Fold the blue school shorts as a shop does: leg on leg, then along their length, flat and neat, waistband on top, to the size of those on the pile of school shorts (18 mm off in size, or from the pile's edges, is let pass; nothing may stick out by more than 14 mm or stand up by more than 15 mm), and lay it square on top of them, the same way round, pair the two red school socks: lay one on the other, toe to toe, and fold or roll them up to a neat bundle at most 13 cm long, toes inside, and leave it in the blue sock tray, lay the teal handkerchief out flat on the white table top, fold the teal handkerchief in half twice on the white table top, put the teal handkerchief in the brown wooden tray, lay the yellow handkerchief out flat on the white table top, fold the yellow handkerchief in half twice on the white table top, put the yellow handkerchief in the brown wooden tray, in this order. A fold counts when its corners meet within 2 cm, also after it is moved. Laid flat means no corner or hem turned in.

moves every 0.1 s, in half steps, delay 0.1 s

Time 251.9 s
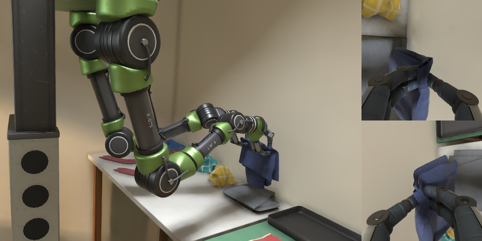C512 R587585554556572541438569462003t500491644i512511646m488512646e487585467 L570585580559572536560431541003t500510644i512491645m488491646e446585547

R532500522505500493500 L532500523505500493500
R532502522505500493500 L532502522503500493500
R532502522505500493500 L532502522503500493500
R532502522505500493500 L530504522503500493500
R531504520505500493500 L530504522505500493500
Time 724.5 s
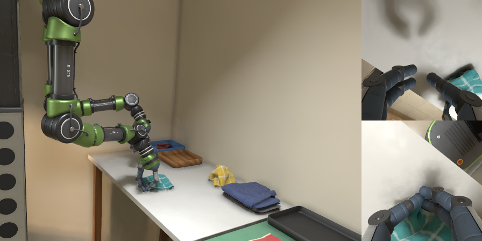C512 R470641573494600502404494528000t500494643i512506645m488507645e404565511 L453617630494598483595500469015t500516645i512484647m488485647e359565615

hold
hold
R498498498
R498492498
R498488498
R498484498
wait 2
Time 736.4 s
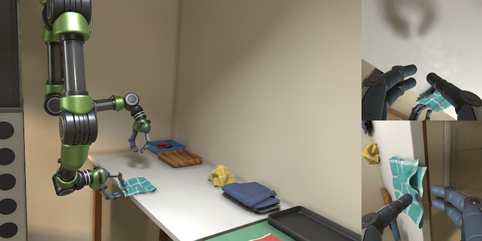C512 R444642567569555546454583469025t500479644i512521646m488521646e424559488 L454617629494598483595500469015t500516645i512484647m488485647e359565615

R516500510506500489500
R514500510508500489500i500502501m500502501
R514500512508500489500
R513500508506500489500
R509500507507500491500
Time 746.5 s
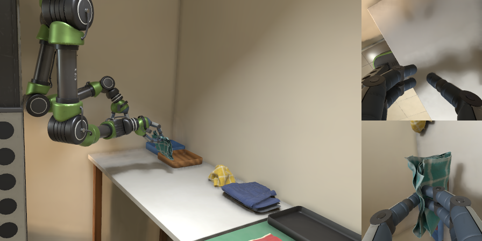C512 R478600628571553547456585471000t500492647i512508648m488509648e408568515 L424601655500600500600500506015t500516645i512484647m488485647e342565600

Re499546494 L500544498e500546502
Re499550494 L498548498e500550500
Re499552494 L498550498e500552500
Re499552496 L498552498e500552500
Re500552498 L500552500e500552500
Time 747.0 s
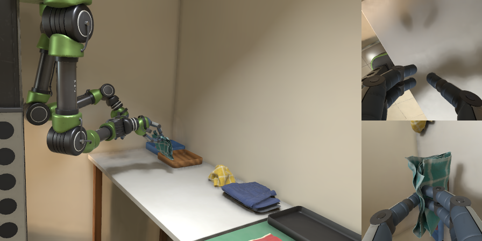C512 R478599628571553547456585471000t500492647i512508648m488509648e407578514 L424610655500600500600500506015t500516645i512484647m488485647e342575600

Re500552500 L500552498e500552500
Re500552500 L500548498e500552500
Re500550502 L498546498e500550500
R498498498e500544502 L498540498e500544500
R498500498e501538504 L498536500e500538500
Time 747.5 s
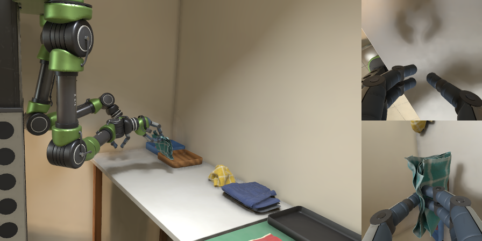C512 R478599628571553547456585471000t500492647i512508648m488509648e407589514 L424621655500600500600500506015t500516645i512484647m488485647e342586600

Re501532504 L500530498e500532500
L500524498e500526500
L500516498e498518500
L498508500
hold
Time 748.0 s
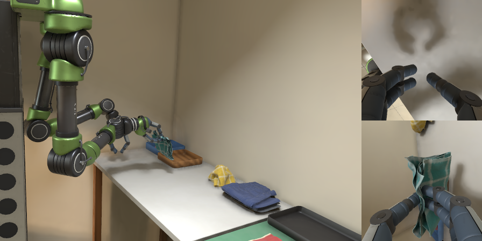C512 R478599628571553547456585471000t500492647i512508648m488509648e407596514 L424628655500600500600500506015t500516645i512484647m488485647e342593600

hold
hold
hold
R503500508
R509500519
R515500534
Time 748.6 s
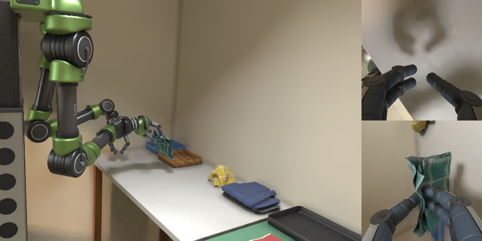C512 R478600629571553547456585471000t500492647i512508648m488509648e407596514 L424628655500600500600500506015t500516645i512484647m488485647e342593600

R521498545
R524500551
R526498553
R526500553
R526500553
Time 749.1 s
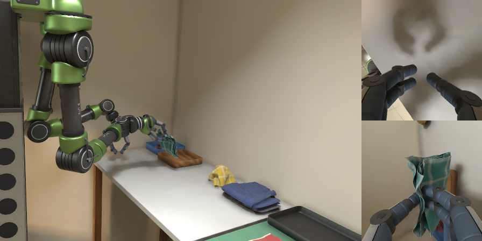C512 R483600639571553547456585471000t500492647i512508648m488509648e410596524 L424628655500600500600500506015t500516645i512484647m488485647e342593600

R526500553
R526500553
R526500553
R526502553
R528502550
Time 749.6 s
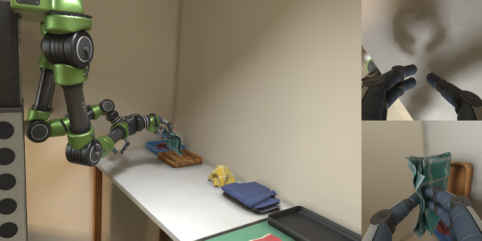C512 R489600651571553547456585471000t500492647i512508648m488509648e415594536 L424628655500600500600500506015t500516645i512484647m488485647e342593600

R530502550
R530502548
R532502548
R534504548
R535506547
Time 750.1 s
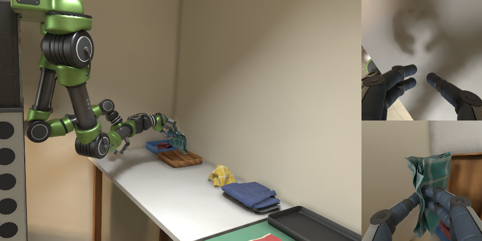C512 R496601662571553547456585471000t500492647i512508648m488509648e419590548 L424628655500600500600500506015t500516645i512484647m488485647e342593600

R535508545
R535510545
R535512543
R537516543
R536520539
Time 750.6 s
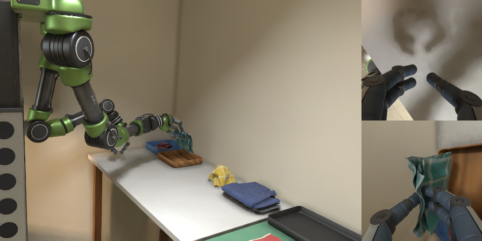C512 R504604672571553547456585471000t500492647i512508648m488509648e425584559 L424628655500600500600500506015t500516645i512484647m488485647e342593600

R534526535
R526536526500498502500
R519544517
R511544506
R506534501500500500500
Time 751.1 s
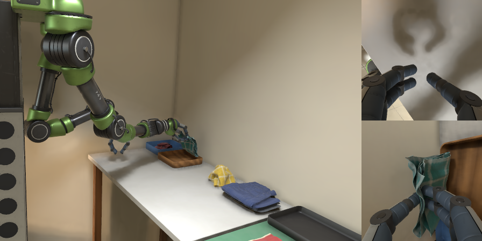C512 R511611679570553548456585470000t500492647i512508648m488509648e430576569 L424628655500600500600500506015t500516645i512484647m488485647e342593600

R502520498
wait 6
R499498496
hold
hold
R497504496
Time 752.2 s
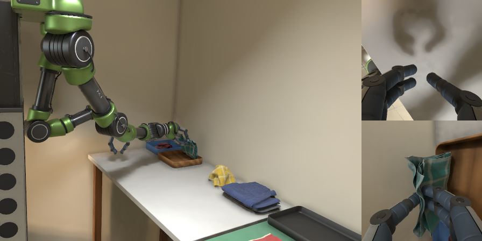C512 R511615679570553547456585470000t500492647i512508648m488509648e432574572 L424628655500600500600500506015t500516645i512484647m488485647e342593600

R495508495498500502500
R491514491497500505500
R486518488493500509500
R481518485492500511500
R477516483492500513500
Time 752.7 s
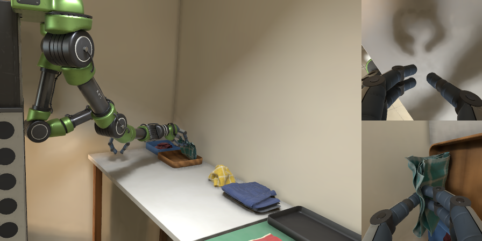C512 R510618678568557546453582468000t500492647i512508648m488509648e431575571 L424628655500600499600500506015t500516645i512484647m488485647e342593600

R477516481492500513500
R477516481490500514500
R480516485488500516500
R480518487487500518500
R480518487487500520500
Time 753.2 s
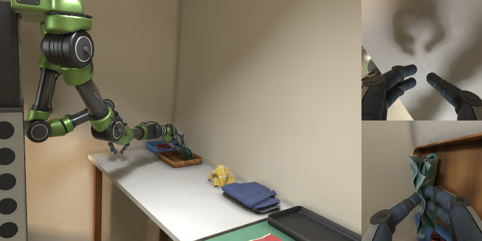C512 R505622675562567541444574462000t500492646i512508648m488509649e429578567 L424628655500600500600500506015t500516645i512484647m488485647e342593600

R482520487487500520500
R482520487487500520500
R484522488485500520500
R486520490485500522500
R488520490485500522500
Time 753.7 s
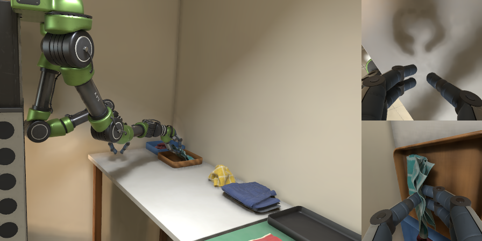C512 R501627672551579534434561456000t500492646i512508648m488509649e429579567 L424628655500600500600500506015t500516645i512484647m488485647e342593600

R488520490486500524500
R490520489485500522500
R493518493486500524500
R495516495485500522500
R495516495483500523500
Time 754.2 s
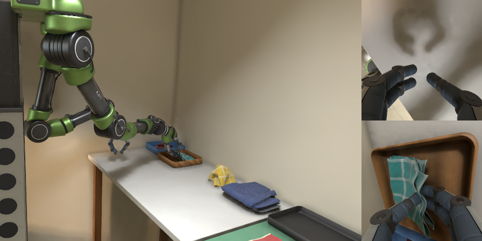C512 R499632671536590524425543450000t500493646i512508648m488509649e431576569 L424628655500600500600500506015t500516645i512484647m488485647e342593600

R495514497485500522500
R495512497487500520500m500477488
R497508496490500516500
hold
hold
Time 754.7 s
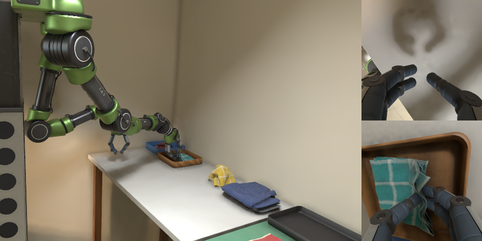C512 R498636670522596515420527446000t500493646i512508648m488509649e435570575 L424628655500600500600500506015t500516645i512484647m488485647e342593600

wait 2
R500496498498500502500t500522488i500481491m500480490
R498496498497500505500t500505495i500496496m500495495
R498494498497500507500t500486499i500514499m500512498
R497494496497500507500t500479500i500520499m500518499
R497494494497500507500t500477501i500520500m500520500
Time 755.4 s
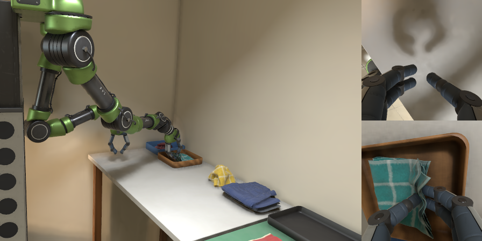C512 R497636670520597513419524446003t500491644i512510646m488511647e436569576 L424628655500600500600500506015t500516645i512484647m488485647e342593600

R497494494495500507500t500488500i500511500m500511500
R497494496495500507500t500496500i500504500
R497494496495500505500
R497494496497500505500t500501500
R497494496497500507500
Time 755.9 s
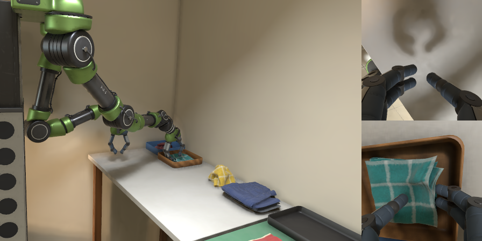C512 R497635669515598510418518445041t500470645i512528647m488528647e438567578 L424628655500600500600500506015t500516645i512484647m488485647e342593600

R497494496497500507500
R497494496495500507500
R497494496495500507500
R497494496
R498494498499500504500
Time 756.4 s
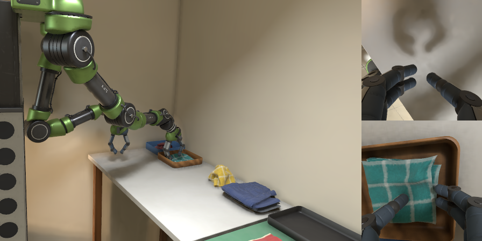C512 R496634669510599507418512445041t500471645i512528647m488528647e439564579 L424628655500600500600500506015t500516645i512484647m488485647e342593600

hold
hold
R499498496
hold
hold
R499490496
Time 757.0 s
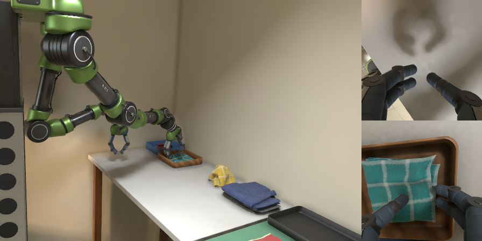C512 R496633669508599506417510445041t500471645i512528647m488528647e439564580 L424628655500600500600500506015t500516645i512484647m488485647e342593600

R499482496
R501470494
R502462490
R507464481500508500500
R510470472498516502500
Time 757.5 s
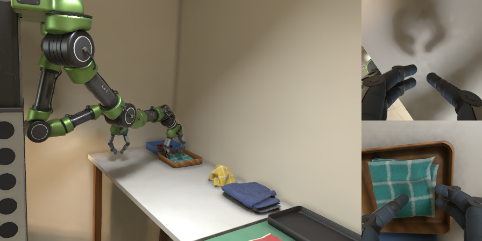C512 R497629668508599506417510445041t500471645i512528647m488528647e439565579 L424628655500600499600500506015t500516645i512484647m488485647e342593600

R511480464499522504500
R510486458499522504500
R509490454498520502500
R509492454498518502500
R508494460498514502500
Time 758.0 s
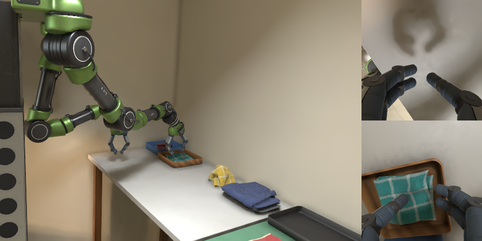C512 R499625661507600504410508458041t500471645i512528647m488529647e439569575 L424628655500600499600500506015t500516645i512484647m488485647e342593600

R507496469498510502500
R503498479
hold
hold
hold
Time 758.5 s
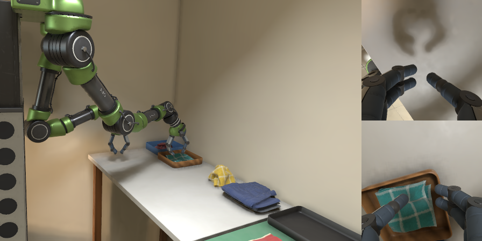C512 R500625656506600503407506463041t500471645i512528647m488529647e439571572 L424628655500600500600500506015t500516645i512484647m488485647e342593600

R503494491502500500500 L508490501502502500500t500505500i500496500m500496500
R508490485 L517482506502506500500t500506500i500495500m500494500
R514486474506498501500 L534472511502512500500m500495500
R517484467507496503500 L547466517500516500500
R518484461509496505500 L556466520500518502500
R521484462509496503500 L560468521500518502500
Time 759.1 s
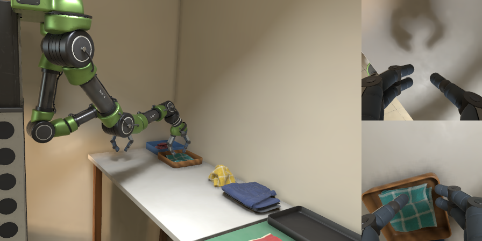C512 R502623652505600505408507462041t500471645i512528647m488529647e439574568 L429625657500600500600500501026t500522645i512479647m488479647e347594605

R519486463509496503500 L564476521500516500500
R517486463507496503500 L566480520500516500500
R515488463507496503500 L565488518500516500500
R517488463507498503500 L568492520502516500500
R515490465507498503500 L567496518502516500500
